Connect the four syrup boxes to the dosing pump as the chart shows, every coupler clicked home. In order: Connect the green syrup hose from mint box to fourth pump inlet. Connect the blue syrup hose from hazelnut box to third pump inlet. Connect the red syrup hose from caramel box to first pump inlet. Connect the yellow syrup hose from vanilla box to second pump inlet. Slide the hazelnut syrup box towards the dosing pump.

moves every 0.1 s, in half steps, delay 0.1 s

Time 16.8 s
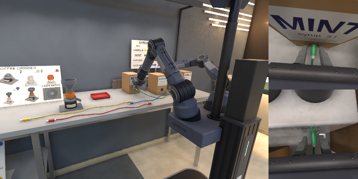C515 R581591641486589544588491546032e651520570 L506591583472583549586500550033e537493494

R514450461494504498536 L515460473
R520448451492508500500 L513458469498496498500
R525454443488514503540e529466481 L509466468498490498500e505480472
R531464437484520505534 L504476466500484500500
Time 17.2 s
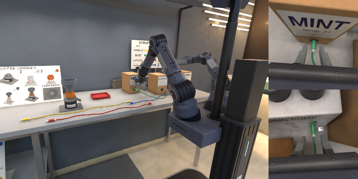C515 R584581633487590541589492544046e655512566 L509583578471583548586500551033e538488487

R527474441480526507500 L498490462500480500500
R520482451480528507500 L492500458500474500500
R508488466480530507500 L488504456500472500503
R501494480478530509500 L490506456500470502500
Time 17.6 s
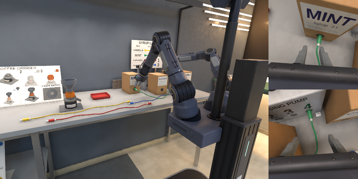C515 R589575622489594533595500530080e661505562 L509580571466583544579500561033e543484483

R495496488478530509500 L490506456500470502500
R494496492480528507500 L492506458500472500500
R492496490480528507500 L490506454500470500500
R494496490480528507500 L492506454500470500500
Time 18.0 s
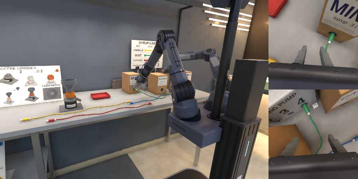C515 R589574618489598519599510505080e659507563 L506581561456583535562500579036e549482483

R494496492480530509500 L492504456500472500500
R492496492480530509500 L492504456498472500500
R492494492480530507500e491522512 L492506456498472502500
R492496490480528507500 L492506456500472502500
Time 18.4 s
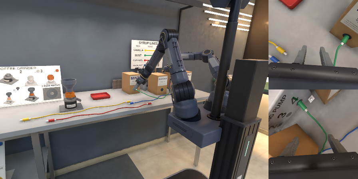C515 R587573617487599508598515483080e657509564 L504583553450583526545500589036e554480483

R494496492480528509500 L492506456500470500503
R492494492482528509500 L492506454500470500500
R492494492482528507500 L492506454500472500500
R492494492480530507500 L494506454500472500500
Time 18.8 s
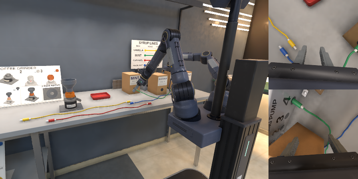C515 R585572616480598496589516458080e656513566 L502584542445583512522500598037e557480484

R492494490480530509500 L494506456500472500500
R490494492480528509500 L492506456500470502500
R490496492480528509500 L494504456500470502500
R490502492480528509500 L494504454500472500500
